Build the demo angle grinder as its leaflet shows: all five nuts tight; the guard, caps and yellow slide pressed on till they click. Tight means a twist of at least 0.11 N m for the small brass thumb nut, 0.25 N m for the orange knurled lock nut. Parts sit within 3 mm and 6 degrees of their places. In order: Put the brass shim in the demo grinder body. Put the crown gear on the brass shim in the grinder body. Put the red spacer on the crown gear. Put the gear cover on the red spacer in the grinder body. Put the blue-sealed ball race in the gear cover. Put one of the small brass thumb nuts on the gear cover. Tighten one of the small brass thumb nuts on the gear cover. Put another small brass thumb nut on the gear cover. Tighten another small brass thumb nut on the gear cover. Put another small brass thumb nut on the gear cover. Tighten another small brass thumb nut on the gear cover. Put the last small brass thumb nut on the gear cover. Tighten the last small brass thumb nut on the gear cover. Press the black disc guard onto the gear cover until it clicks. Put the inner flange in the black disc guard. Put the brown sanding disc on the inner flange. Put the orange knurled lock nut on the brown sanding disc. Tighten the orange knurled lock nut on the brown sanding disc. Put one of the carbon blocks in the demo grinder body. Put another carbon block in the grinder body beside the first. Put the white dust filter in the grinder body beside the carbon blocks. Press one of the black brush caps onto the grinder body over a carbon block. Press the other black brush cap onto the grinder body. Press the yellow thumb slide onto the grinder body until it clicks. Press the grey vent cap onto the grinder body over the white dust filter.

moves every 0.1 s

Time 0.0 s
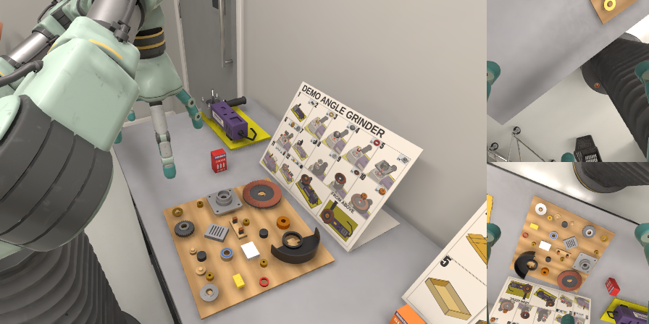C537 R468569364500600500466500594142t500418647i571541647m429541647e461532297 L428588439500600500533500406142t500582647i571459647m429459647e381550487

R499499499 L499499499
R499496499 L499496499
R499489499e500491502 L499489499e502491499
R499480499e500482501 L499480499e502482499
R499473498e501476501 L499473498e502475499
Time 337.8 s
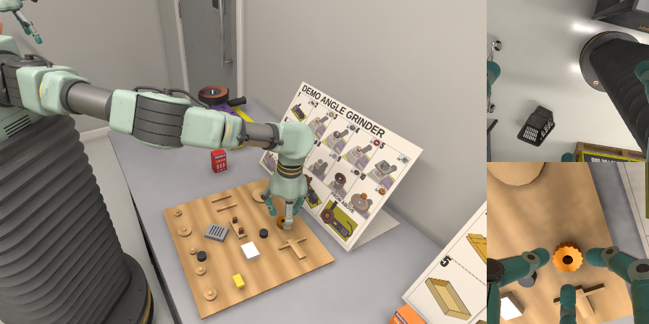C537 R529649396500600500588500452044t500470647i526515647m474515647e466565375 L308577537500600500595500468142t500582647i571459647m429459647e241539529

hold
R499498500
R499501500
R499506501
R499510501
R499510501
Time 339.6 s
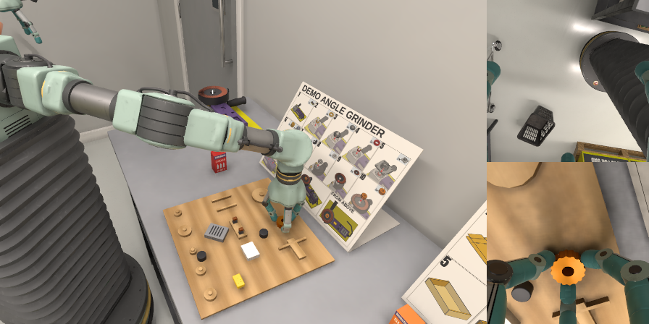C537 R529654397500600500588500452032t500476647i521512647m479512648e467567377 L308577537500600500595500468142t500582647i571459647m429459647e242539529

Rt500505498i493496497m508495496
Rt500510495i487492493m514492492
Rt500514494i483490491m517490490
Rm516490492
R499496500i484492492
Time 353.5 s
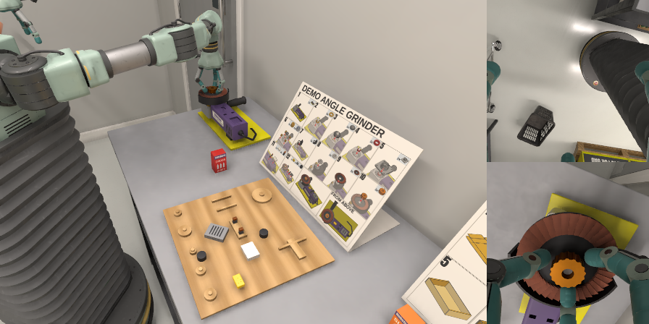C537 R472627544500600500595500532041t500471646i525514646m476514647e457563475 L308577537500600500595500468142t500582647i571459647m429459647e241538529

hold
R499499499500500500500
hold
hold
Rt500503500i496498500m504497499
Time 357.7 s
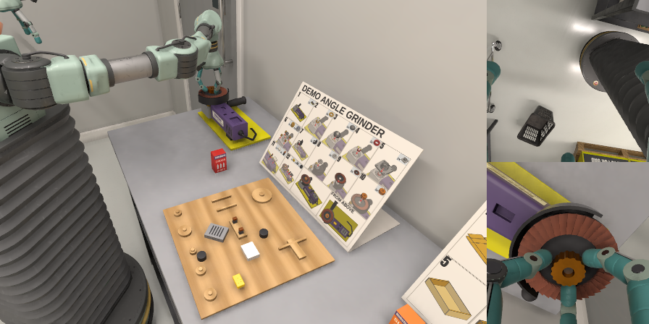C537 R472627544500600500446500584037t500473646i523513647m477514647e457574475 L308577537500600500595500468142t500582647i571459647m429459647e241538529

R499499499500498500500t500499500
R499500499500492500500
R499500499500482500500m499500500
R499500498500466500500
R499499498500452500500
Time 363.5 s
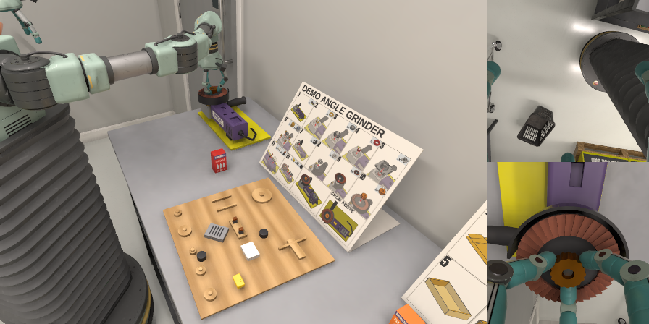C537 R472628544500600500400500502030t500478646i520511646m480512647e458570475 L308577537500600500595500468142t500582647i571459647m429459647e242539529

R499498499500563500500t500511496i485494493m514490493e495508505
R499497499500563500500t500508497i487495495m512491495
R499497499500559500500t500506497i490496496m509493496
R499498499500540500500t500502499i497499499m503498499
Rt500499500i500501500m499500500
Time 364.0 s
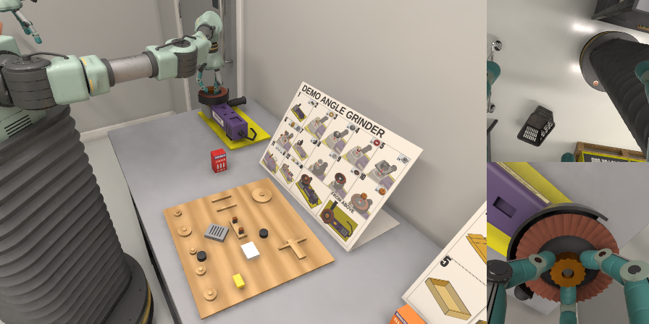C537 R472628544500600500442500581031t500477647i520511647m480512647e457573475 L308577537500600500595500468142t500582647i571459647m429459647e242539529

Rt500499500i501502500m498501500
Rt500497500i502502500m497501500
R499498498500500499500t500497500i503502500m497502500
hold
Rt500498500m498501500
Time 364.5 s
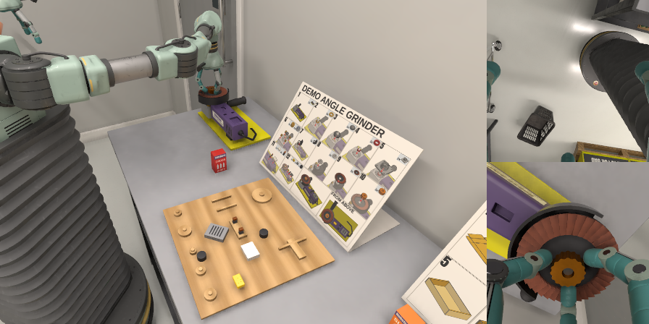C537 R472628544501600500445500583040t500472647i524514647m476515647e457573475 L308577537500600500595500468142t500582647i571459647m429459647e242539529

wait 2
R499499499500499500500
R499499499500493500500
R499499499500483500500
R499499498500466500500
R499499498500451501500
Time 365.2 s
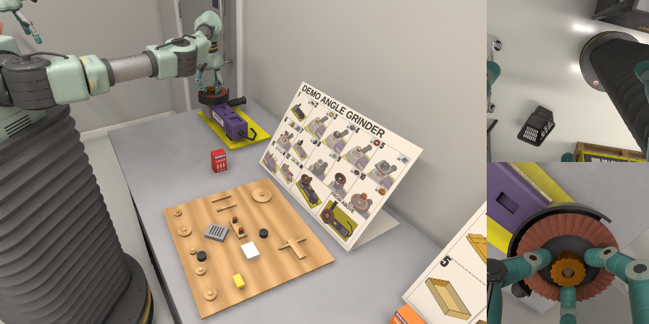C537 R472628545501600500429501570041t500472647i524514647m475515647e457573475 L308577537500600500595500468142t500582647i571459647m429459647e242539529

R499498498500442501500
R499498499500440500500
R499498499500440500500
R499499498500440500500
R499498498500440500500
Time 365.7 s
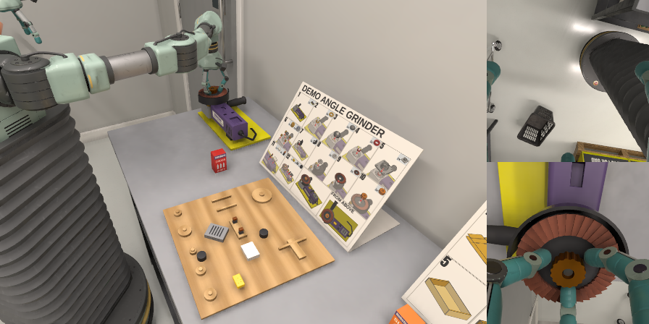C537 R472628544500600499402500482041t500472647i525514647m475515647e457570475 L308577537500600500595500468142t500582647i571459647m429459647e242539529

R499498498500439500500
R499498499500439500500e497499504 Le502499501
R499498499500440500500
R499499499500440501500
R499499498500439500500
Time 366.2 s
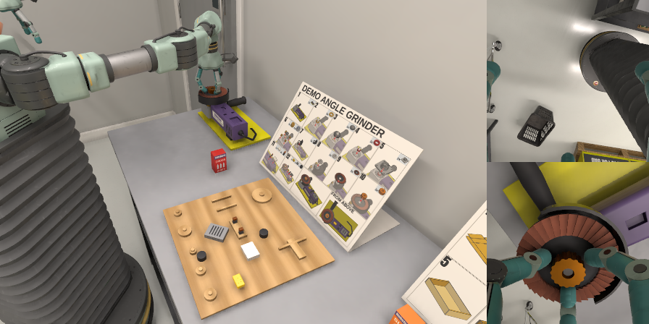C537 R472628544500600500460500408041t500472647i525514647m475515647e457568475 L308577537500600500595500468142t500582647i571459647m429459647e241539529

R499498498500439500500
R499498498500439500500
R499498498500440500500
R499499499500440500500
R499499499500440501500
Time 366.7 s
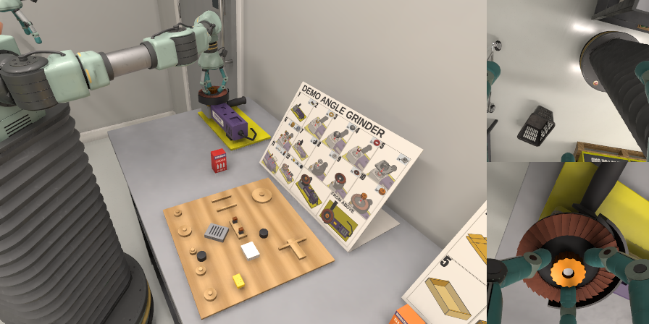C537 R472628544501600500555499416041t500472647i525514647m475515647e458565475 L308577537500600500595500468142t500582647i571459647m429459647e241539529

R499499499500440501500
R499498498500439500500
R499498498500439500500
R499498498500439500500
R499499499500443500500
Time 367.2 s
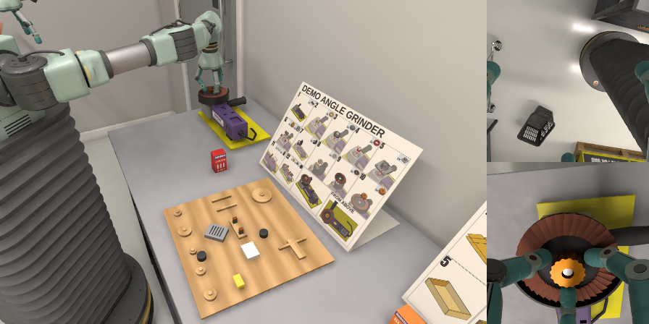C537 R472628544500600500600500500041t500472647i525514647m475515647e457563475 L308577537500600500595500468142t500582647i571459647m429459647e241539529

R499498499500462500500
R499498498500482500500
R499498498
R499499498
hold
Rt500505500i495498500m504497500
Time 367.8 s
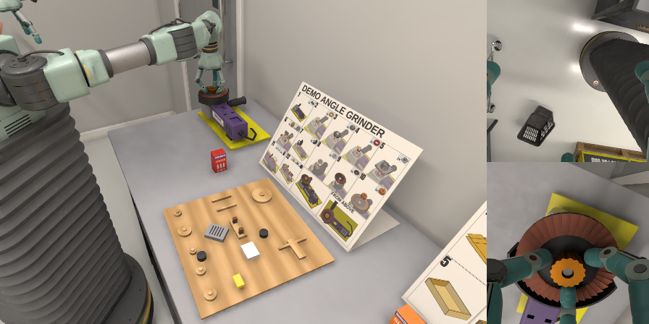C537 R472628544500600500594500533041t500472647i525514647m475515647e457562475 L308577537500600500595500468142t500582647i571459647m429459647e241539529

Ri495497500m505497500
Rt500506500i495497500m505497500
Rt500503500i495497500m505497500
Rt500504499i495497498m505497498
Rt500508496i489494494m511493494
Rt500513494i483490491m517490491
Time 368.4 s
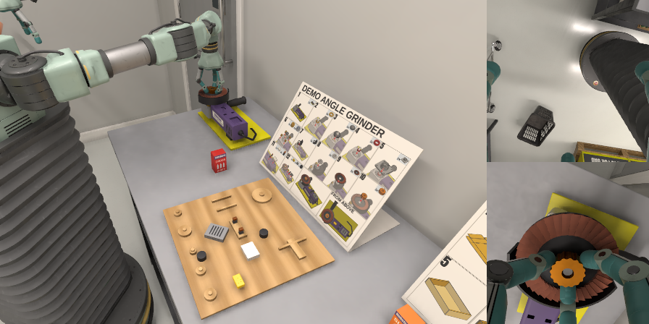C537 R472628544500600500594500533031t500477647i520511647m480512647e457562475 L308577537500600500595500468142t500582647i571459647m429459647e241539529

Rt500514494i483490491m517490491
R499498498500504500500
R499498498500523500500
R499498498500544500500
R499498499501558500500i483492491
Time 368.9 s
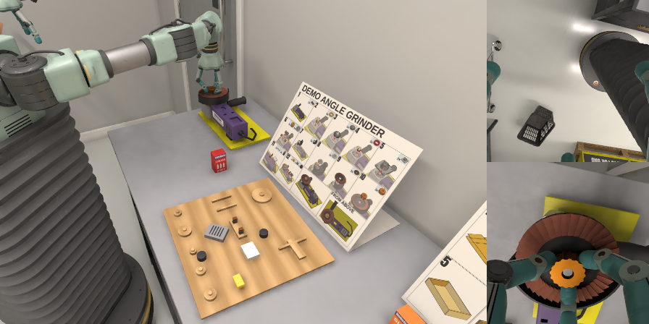C537 R472628544500600500600500507029t500477646i520510647m480512647e457563475 L308577537500600500595500468142t500582647i571459647m429459647e241539529

R499498499501562500500e498507504
R499498499500562500500
R499498498500562500500
R499498498500562499500
R499498498500563499500
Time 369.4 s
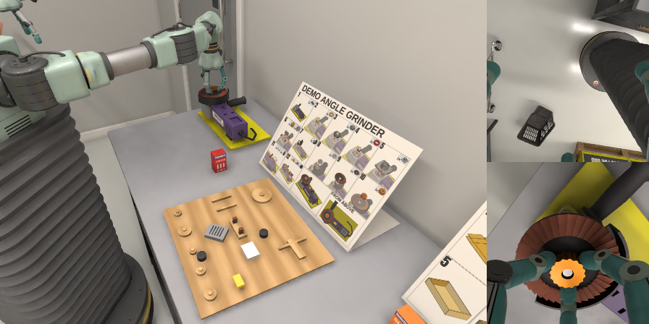C537 R472628544500600500560500420029t500477646i519511646m480512647e458565475 L308577537500600500595500468142t500582647i571459647m429459647e241539529

R499497499500563500500
R499497499500563500500m515489492e497509505
R499497499500563500500
R499498498500563500500
R499498498500562499500
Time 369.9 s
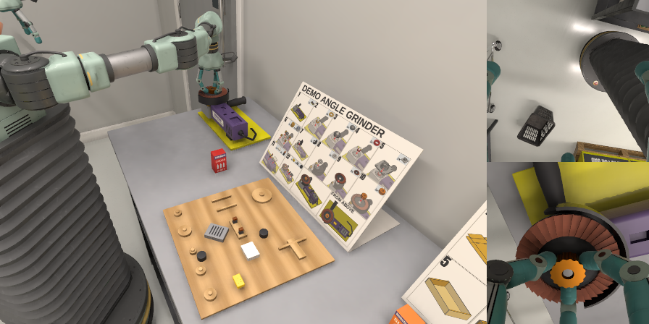C537 R472628544499600500463500407029t500478646i519511646m480512647e458568475 L308577537500600500595500468142t500582647i571459647m429459647e241539529

R499497498500562499500
R499497499500563500500
R499497499500563500500
R499497499500563500500
R499497499500562500500m516488491
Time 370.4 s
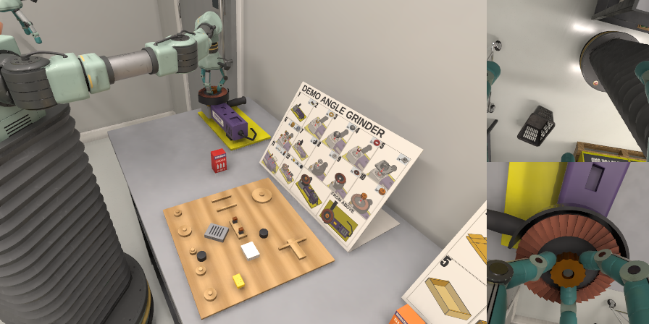C537 R472628544500600500402500482029t500478646i519511646m480512647e458570475 L308577537500600500595500468142t500582647i571459647m429459647e241539529

R499497499500562500500
R499497498500562499500
R499497499500563499500
R499497499500559500500t500509496i487493494m512491494
R499497499500540500500t500503499i495498499m504497499
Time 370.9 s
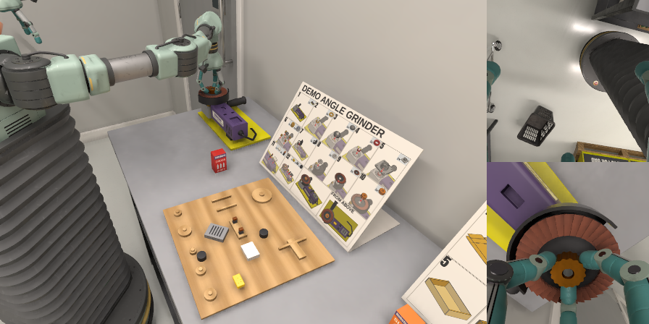C537 R472628544500600500432500573029t500477646i520511646m480512647e457573475 L308577537500600500595500468142t500582647i571459647m429459647e241539529

R499497498500519500500t500499500i500501500m499500500
Rt500498500i501502500m498501500
Rt500497499i502502499m497501499
Rt500496499i503502499m497502499
Rt500497500
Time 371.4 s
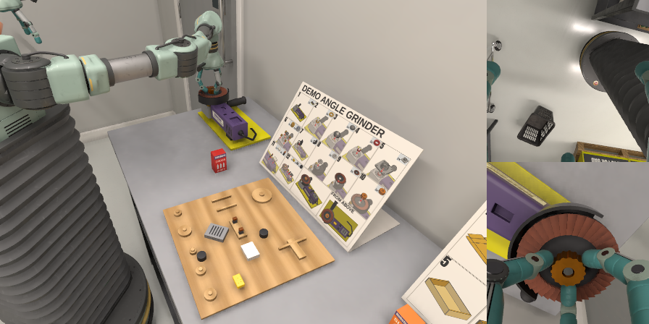C537 R472628544500600500445500584037t500473646i523513646m477514646e457573475 L308577537500600500595500468142t500582647i571459647m429459647e241539529

Rm498501500
R499499499500498500500
R499499499500492500500m499499500
R499499499500483500500
R498498498500466500500
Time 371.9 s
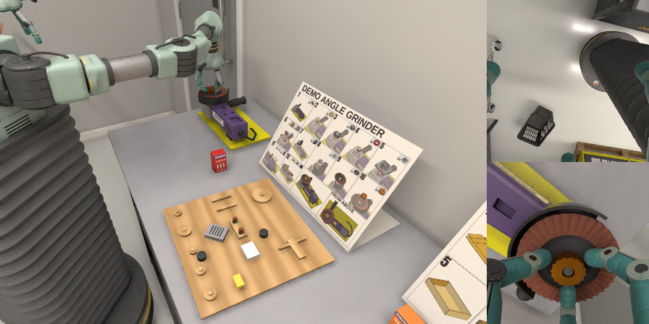C537 R472628545500600500437500578040t500472646i524514646m475514646e457573475 L308577537500600500595500468142t500582647i571459647m429459647e241539529

R499498498500451500500e497499502
R499498498501443500500
R499499499500440500500
R499499499500440500500
R499498499500439500500
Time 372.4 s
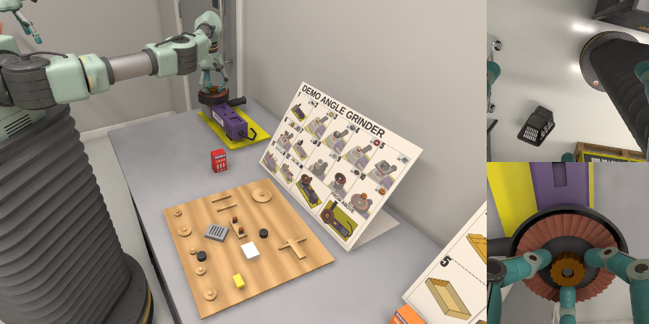C537 R472628545500600500400500501040t500472646i525514646m475514646e457571475 L308577537500600500595500468142t500582647i571459647m429459647e241539529

R499498498500440500500
R499498498500440500500
R499498498500440500500
R500499498500439500500
R500498499500439500500
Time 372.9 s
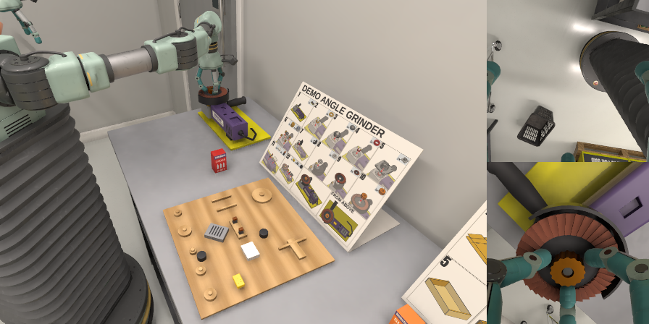C537 R472628544500600500444500417040t500472646i525514646m475514646e458568475 L308577537500600500595500468142t500582647i571459647m429459647e241539529

R499498499500440500500
R498499499500440500500
R499499498500439500500
R500498498500439500500
R499498498500440501500
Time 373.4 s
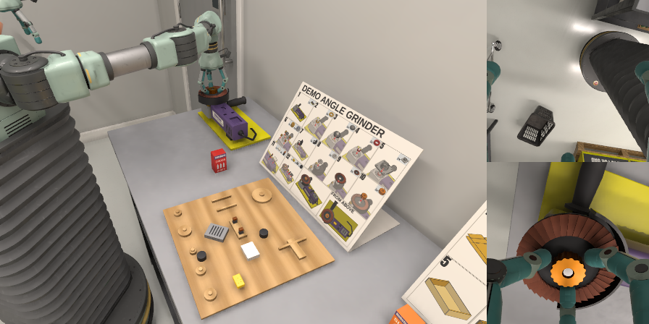C537 R472628544500600500538500407040t500472646i525514646m475514646e458565475 L308577537500600500595500468142t500582647i571459647m429459647e241539529

R499499498500440501500
R499499499500439500500
R499498499500439500500
R498498499500440500500
R499498498500440500500
